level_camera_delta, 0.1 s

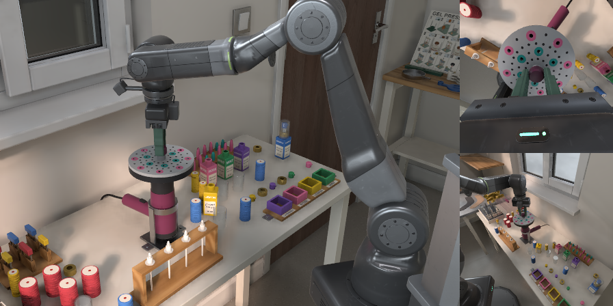R -151 567 1121, 0 100 0, 1 0 100, 27. Base. Camera 831, 1 46 89, 100 -2 0

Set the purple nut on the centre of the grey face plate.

R501500500500499500515 B500500500
